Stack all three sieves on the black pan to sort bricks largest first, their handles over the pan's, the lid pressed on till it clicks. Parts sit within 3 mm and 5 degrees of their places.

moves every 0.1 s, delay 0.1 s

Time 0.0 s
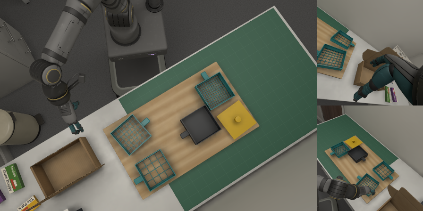C582 R429697269500600500516500401080t513490603i518589604m503590605e454653366

hold
B503499505
B509496517
B518493533
B527490548
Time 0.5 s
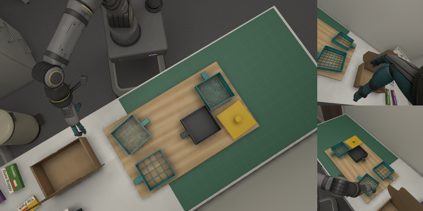C582 R432696266500600500519500402080t513490603i518589604m503590605e454653364

B533487560
B537486568
B539486571
B538486568
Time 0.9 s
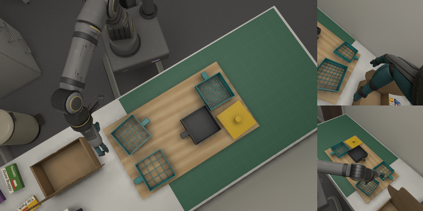C582 R452697249500600500536500407080t513490603i518589604m503590605e456653351

B534487561
B527490550
R500499501 B519493536
B509496518
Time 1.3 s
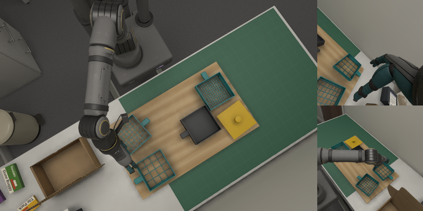C582 R474697236500600500551500414080t513490603i518589604m503590605e461653337

hold
hold
hold
hold
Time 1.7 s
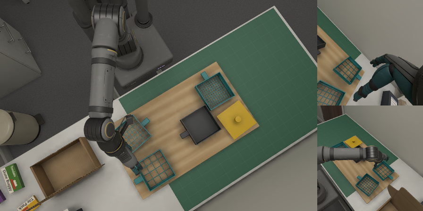C582 R476697236500600500553500415080t513490603i518589604m503590605e462653334

hold
R503493503t500501500i500499500m500499500
R509487510t500505501i500495501m500495500
R522488524t500504501i500494501
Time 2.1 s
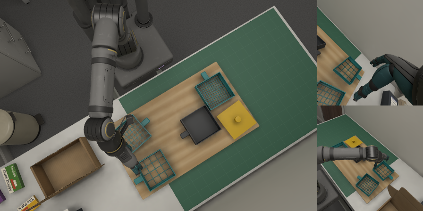C582 R477695236500600500553500415080t513491604i518588605m503589605e462653335

R534496538t500507501i500493501m500495500
R543505547i500496500m500495500
R546512551t500504501m500499500
R547518552t500515501i500491501m500495500
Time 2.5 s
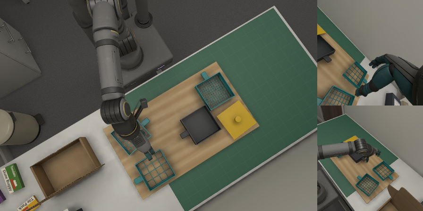C582 R489695250500600500552500415071t513498605i518580605m503582605e459652346

R547521552t500502500i500498500m500499500
R546523551t500511500i500492500m500495500
R545524551t500493499i500505499m500499500
R545525550m500501500
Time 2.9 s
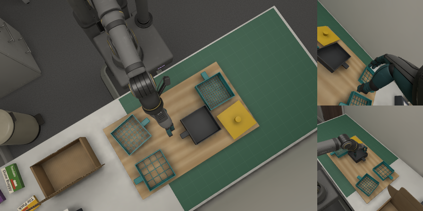C582 R505702269500600499552500415057t513506605i518574606m503579605e454653358

R545526550m500501500
R545527550501501500500i500502500m500501500
R545527550
R545529549
